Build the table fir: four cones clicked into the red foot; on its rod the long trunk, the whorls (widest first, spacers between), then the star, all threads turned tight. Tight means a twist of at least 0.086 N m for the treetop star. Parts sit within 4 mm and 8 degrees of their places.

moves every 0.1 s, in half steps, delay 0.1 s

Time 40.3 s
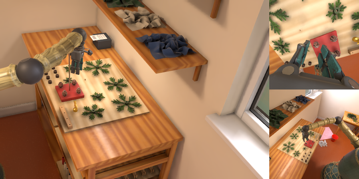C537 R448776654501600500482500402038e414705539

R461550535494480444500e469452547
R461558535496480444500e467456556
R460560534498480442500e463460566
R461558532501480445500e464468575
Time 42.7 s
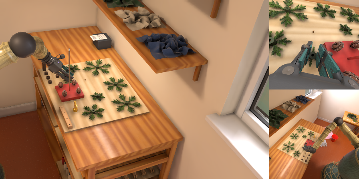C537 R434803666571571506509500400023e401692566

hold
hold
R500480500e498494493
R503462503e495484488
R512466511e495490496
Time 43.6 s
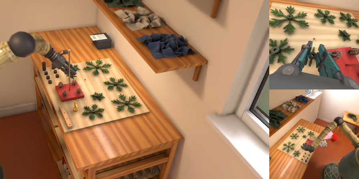C537 R440796672570571506509500400022e401692566

R562510563e504544546
R547520547e504540538
R529526525e506534524
R513516509
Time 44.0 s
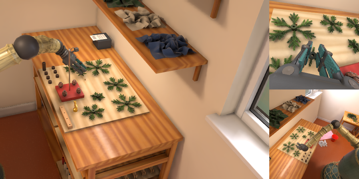C537 R454799684570571505508500400022e402701575

hold
hold
hold
R500502500
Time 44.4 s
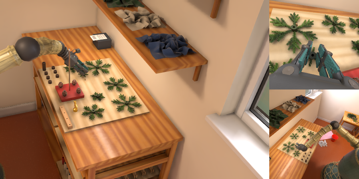C537 R455801685570571506509500400022e403703576

R500506500
R500508500
R500510500
R500512500
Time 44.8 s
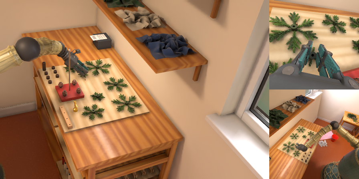C537 R455802685570571506509500400022e403704577

R500500500
hold
hold
hold
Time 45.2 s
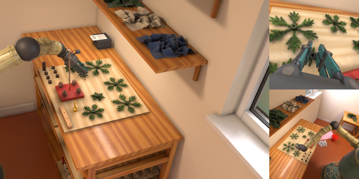C537 R455803685570571506509500400022e403704577

hold
hold
R500500500500500500516
hold
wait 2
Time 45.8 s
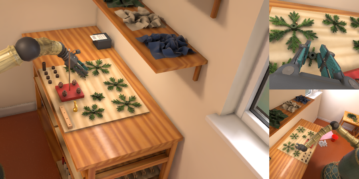C537 R455803685570571506509500400038e403704577

hold
hold
R500474500
R494452500498500499497e492474491
R475454502498496499500
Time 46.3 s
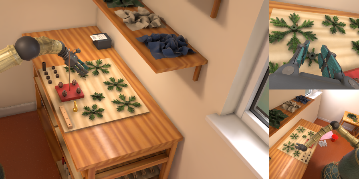C537 R456799685571570506509500400038e402703577

R448474505500490500500
R417480510500484500500e484464488
R390482513499478502500e484462488
R377482512499476502500e480458490
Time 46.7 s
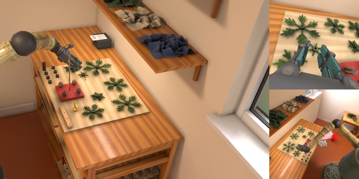C537 R441793687570570513518500402035e400695574

R375482512500476500500e478460494
R372482512500474500500e476464497
R375482512500474503500e476466500
R377482512500476503500e476468503
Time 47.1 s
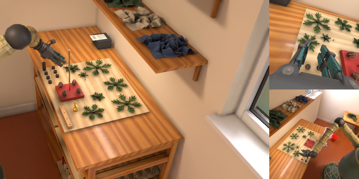C537 R414789689567570526536500407035e395687573

R383482512499476502500e478474507
R410496509499482502500e485486508
R442508505500488500500e491496511
R472508505
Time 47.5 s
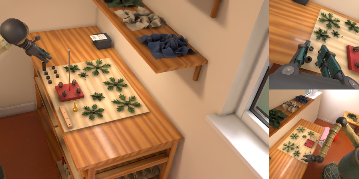C537 R392787690562570535550499413035e390681574

hold
hold
R500500500
R500502500
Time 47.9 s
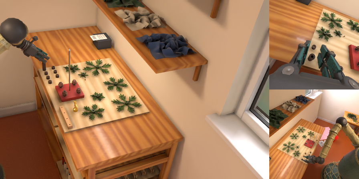C537 R390788691561570536551499414035e389681576

R500504500
R501508498
R501512498502498501500
R501512498
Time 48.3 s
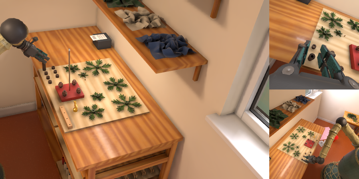C537 R390789691561571536551500414035e389681576

R501510498
R500510500
R500510500
R500512500
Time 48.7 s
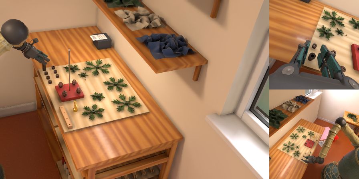C537 R390791691560571537552500415035e390683576

R498512499e506510505
R500512500e507510504
R500510500e505508504
R500508500
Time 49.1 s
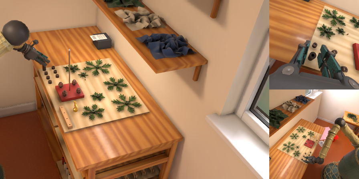C537 R391794690560571537552500415035e391684577

hold
hold
hold
R498498499500500500465
hold
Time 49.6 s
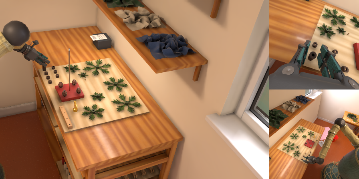C537 R390795690560571537552500415035e391685577

R500500500
hold
hold
hold
R501468498
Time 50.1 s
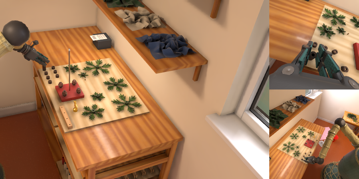C537 R390794690560571537552500415021e391685577

R507432492e489464467
R519410472499502502500e495454437
R537404452e497452415
R547406437500504500500e499454401
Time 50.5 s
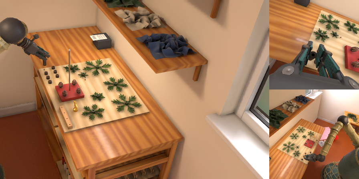C537 R393780686560571536551500414021e390678570

R549408432e498458397
R552410431500504500500e496462398
R552410431499504502500e494466398
R551408433e488470402
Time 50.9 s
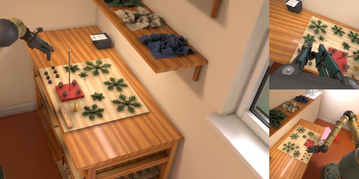C537 R404760672561571535549500413021e390669548

R550408434498504499500e487476406
R550406434e486480407
R550410434500504500500e484484409
R549410432500504500500e483488413
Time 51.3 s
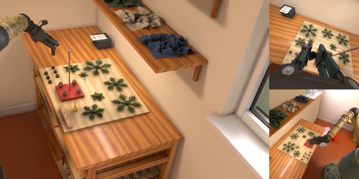C537 R415740657562571534548500412021e387663526

R548410433500504500500e483492419
R548408436500504500500e482494423
R546414439500504500500e483498434
R536432449e487500448
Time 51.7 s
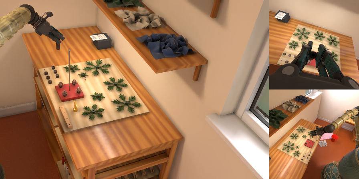C537 R426720643563571532545501411021e384662507

R526452464498502499500e491500465
R515476483
hold
hold
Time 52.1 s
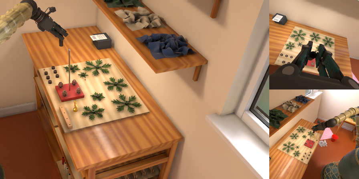C537 R430711636563571531544500410021e382662499

hold
R524502500
R548504500
R551508500
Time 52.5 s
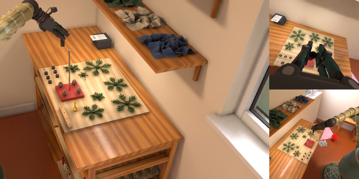C537 R434712636563571531544500410021e382662499

R538510499501500498500e516516500
R520510499e513512498
R508510499e507506501
R502512501e504504501
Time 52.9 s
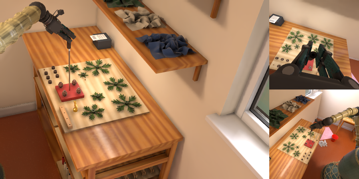C537 R441714636563571531544500410021e385665500

R499514502
hold
hold
hold
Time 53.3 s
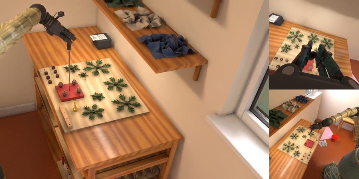C537 R441716636564571531544500410021e386666500

hold
R500534500
R500570500e517516505
R499594502e524526506
R500602500e527528508
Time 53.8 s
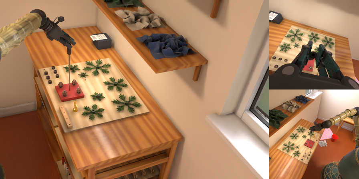C537 R441726636564571531544500410021e388667500

R499602502e529528512
R500604500e529530515
R497604500e531534516
R498604499e532538518
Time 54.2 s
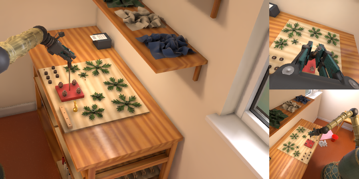C537 R441749636564571531544500410021e394673503

R498602499e534540519
R499604502e535544520
R499604502e535548523
R497602500e535550523
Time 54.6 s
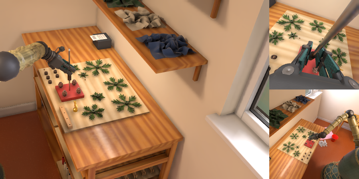C537 R441771636564571531544500410021e401682507

R498586499e531544519
R498568499e524538515
R499536502e513522509
hold
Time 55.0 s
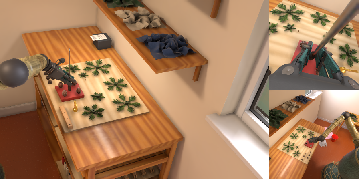C537 R441788636564570531544500410021e408692511

hold
R498500499
R498500499500500500515
hold
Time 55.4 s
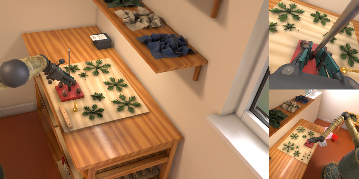C537 R441789636564570531544500410021e408693512

hold
hold
hold
hold
R477474490
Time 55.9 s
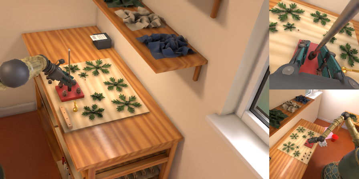C537 R441789636564570531544500410036e408693512

R455450482e476464476
R439446484500504500503e475462486
R441462501499508502500e480466514
R451488534499512502500e491476559
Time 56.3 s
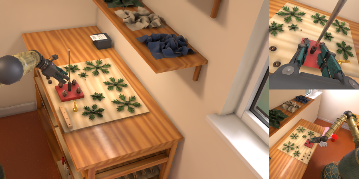C537 R431780633564570530542500409038e404687508

R464508565499516502500e503490596
R500520591499512502500e511510611
R536524604500506500500e515526607
R561522607e516536597
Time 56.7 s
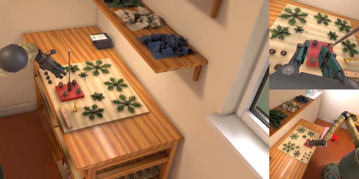C537 R428781648566571524534500406039e404684526

R570522605e517542587
R575520603501498498500e515546583
R577522600e514550581
R579524598501498498500e509554580
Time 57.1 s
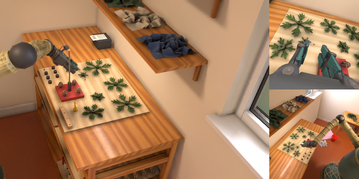C537 R443786671566571523534500406039e407693546

R579522598e505558582
R579520598e503562585
R579520598e498566587
R579522598503496497500e494570588
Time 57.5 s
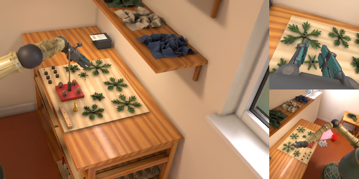C537 R460791692566572523534500406039e409706565

R575524593e490574587
R560526574e488566572
R541526550e491554553
R521514524e496530526
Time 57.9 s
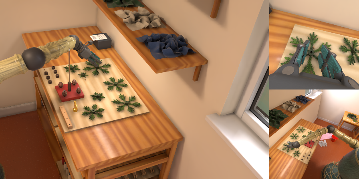C537 R474797711565572525535500406039e406721583

R508504507
hold
hold
hold
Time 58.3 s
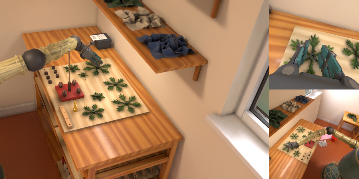C537 R476798712566571525535500406039e406725587

R503504497
R503508497
R503510497498500499500
R503510497
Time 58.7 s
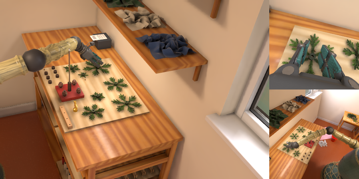C537 R476799712566571525536500407039e406725586

R501510498
R500510500
R499508502
hold
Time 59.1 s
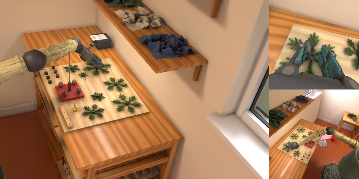C537 R477802712566570525536500407039e406726587

R498502499
hold
R500500500
R500498500500500500461
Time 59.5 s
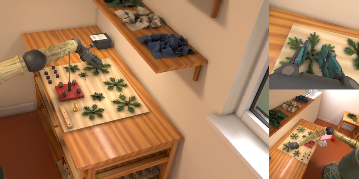C537 R476802712566570525535500407039e406727587

hold
hold
R500500500
hold
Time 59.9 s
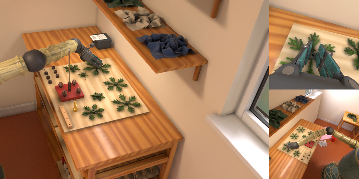C537 R476802712566570525535500407023e406726587

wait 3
R498464499e499484492
R498426493500498500500e500462479
R493396475500494500500e504438456
R487388457500490500500e508424433
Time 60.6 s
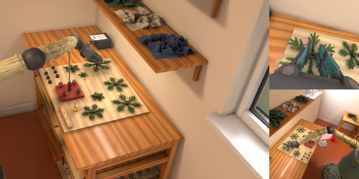C537 R476792711566570526537499407023e406723585

R484388443500488503500e510422413
R483392434500486503500e509426404
R483394432499484502500e505432400
R486394431499482502500e504440402
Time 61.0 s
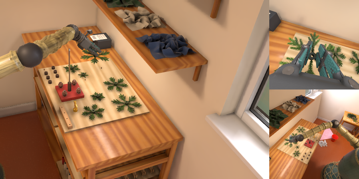C537 R472768698564570532545500411023e408706567

R487392433499482504500e500448404
R486390434499484504500e497454407
R483392434499484502500e494460410
R480394435499484502500e490462411
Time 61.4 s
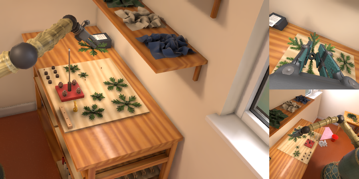C537 R469744683558571539556500417023e408694547

R474398429499484502500e487464412
R465404424499486502500e484466409
R451420417499486502500e482472399
R439440412500486503500e482480391
